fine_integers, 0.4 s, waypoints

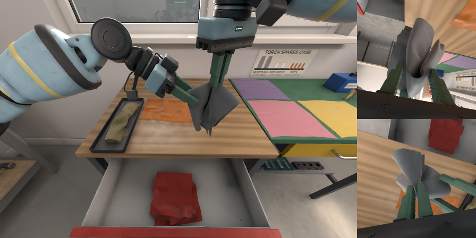R 534 -94 1015, 0 1 -100, -48 88 0, 7. L 540 -37 970, -1 -81 -59, 100 -1 0, 45. Base. Head 0 42. Camera 247 0 1148, 74 0 -67, 0 -100 0
53445,-9435,101504,-7702,30434,74,657,54020,-3701,96982,16655,16543,-8438,4515,0,0,0,-16,7331

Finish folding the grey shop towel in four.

53418,-9410,101499,-7700,30434,76,518,53921,-3700,96981,16652,16546,-8437,3415,13,1,0,-16,7339
